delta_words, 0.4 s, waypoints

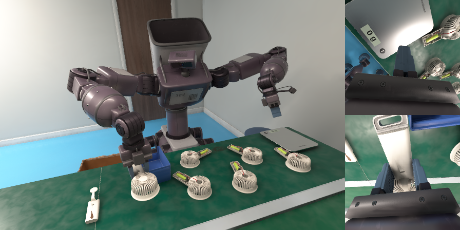R -143 400 537, 2 100 1, 91 -2 41, 38. L 501 381 906, 24 92 -30, -36 -20 -91, 0. Camera 522, -3 36 93, 100 7 0

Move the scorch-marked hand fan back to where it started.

R left 35 down 80 near 27 cw 4 close 38 L right 0 open 1
